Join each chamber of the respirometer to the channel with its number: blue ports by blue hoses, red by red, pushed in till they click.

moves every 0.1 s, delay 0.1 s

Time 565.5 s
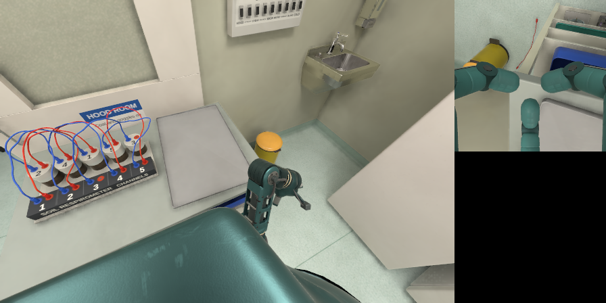C552 R552651323516596522401517499024t500480637i517510636m483510636e520647266 E566552

B565500498
B568500498
B570500498
B572500498
B572500498
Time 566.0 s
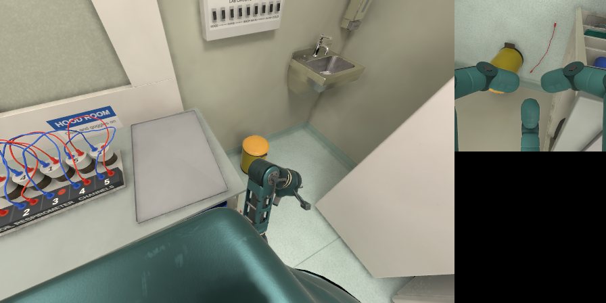C552 R552651323516596522401517499024t500480637i517510636m483510636e517646265 E566552

B572500498
B571500498
B570500498
B568500498
B566500498
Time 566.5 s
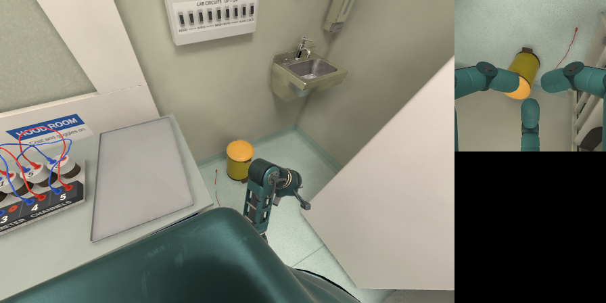C552 R551651322516596522401517499024t500480637i517510636m483510636e520646266 E566552

B562500498
B558499498
B553499498
B548500500
B542500501
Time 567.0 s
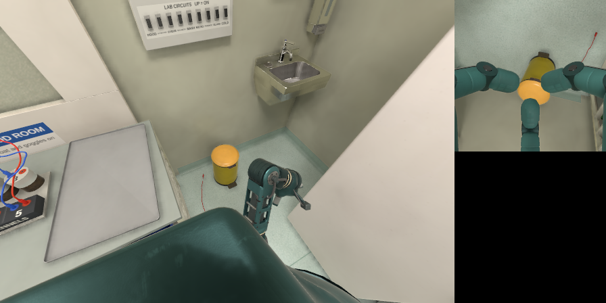C552 R551651322516596522401517499024t500480637i517510636m483510636e516646265 E566552

B537500500
B530500499
B523500499
B515500499
B508500500
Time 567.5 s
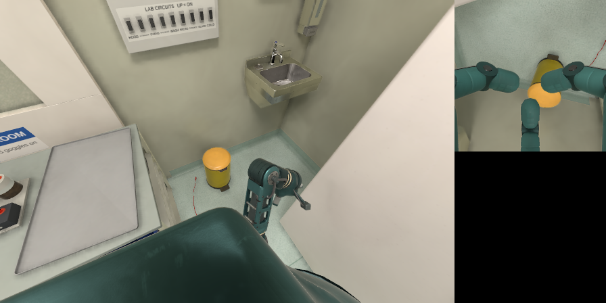C552 R551651322516596522401517499024t500480637i517510636m483510636e516646264 E566552

hold
hold
hold
hold
hold
